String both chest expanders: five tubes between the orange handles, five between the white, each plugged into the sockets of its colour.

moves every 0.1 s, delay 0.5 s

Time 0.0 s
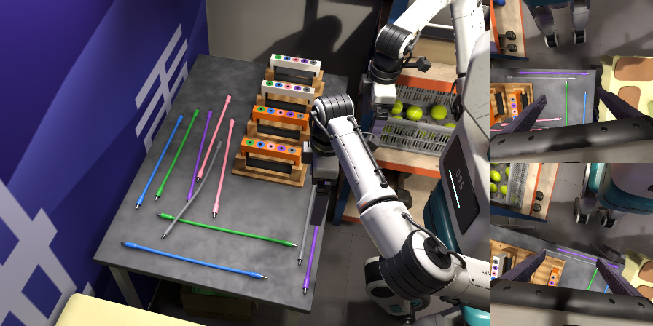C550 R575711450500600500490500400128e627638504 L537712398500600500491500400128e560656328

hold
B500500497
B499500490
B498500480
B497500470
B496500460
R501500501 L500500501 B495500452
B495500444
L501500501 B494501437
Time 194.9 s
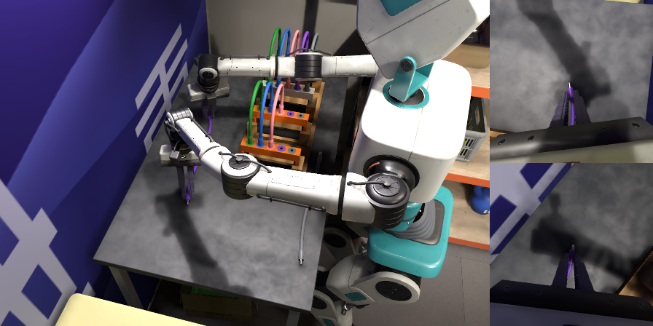C550 R466780536494598516597502526014e545713519 L454780450500597477400499495012e494701403

R483455479491509508500e498489499 L505475497510493506500e498486466
R482455480491509509500e501488504 L506474497510493507500
R481456480490509510500 L507473497510493507500
R481456481489510510500 L508473497510493507500
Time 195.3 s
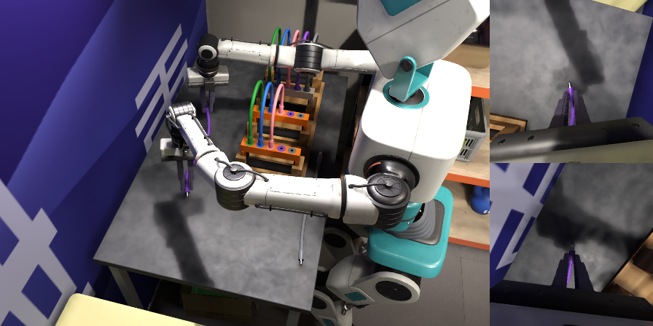C550 R464767532490599501599510514014e544705521 L454771452494599489401493485012e491696390

R482458481489510511500 L509472498511492507500
R483460482489509511500 L509471499511492508500
R483464482489509510500 L508470501511493508500
R482466482488509510500 L508470504510494507500
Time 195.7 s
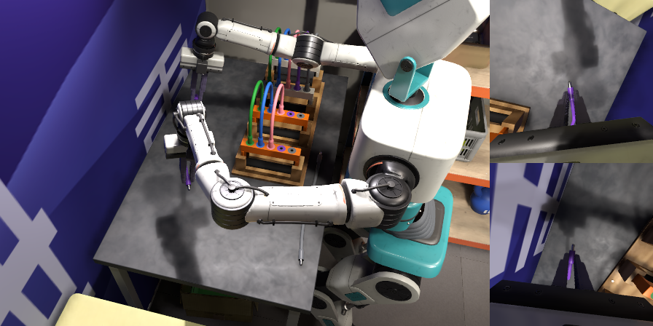C550 R455744522475596489597525497014e544699522 L457758450483598505405485472012e491690375

R482468481488508510500 L507470507511494508500e505490486
R483471482488508510500 L507470509511493508500
R484473483488508510500 L507469510511493508500
R485477485488507510500 L505471511510494507500
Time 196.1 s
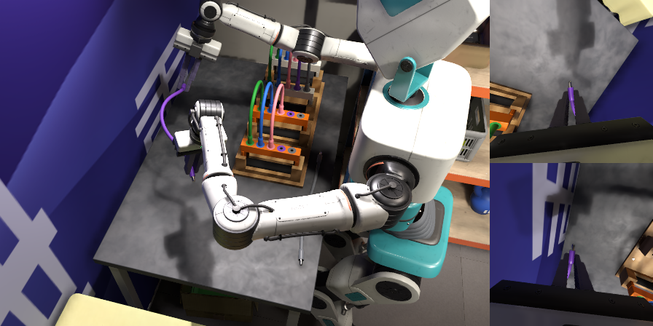C550 R447727514458588478590537477014e544698523 L461746450470593519412480458012e493687363

R487480487488506509500 L504474510509495507500
R491485491491505507500 L503480508507496505500
R495490495494504505500 L502486506505498504500
R498495498 L501494503503499502500
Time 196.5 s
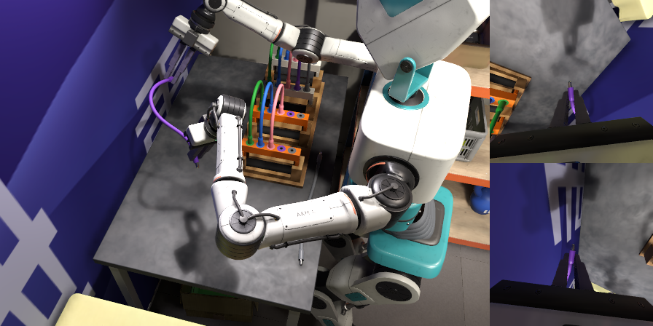C550 R440714506443576470580544459014e544699522 L464732453456585530419478445012e495684358

L500498501
hold
hold
B499500500
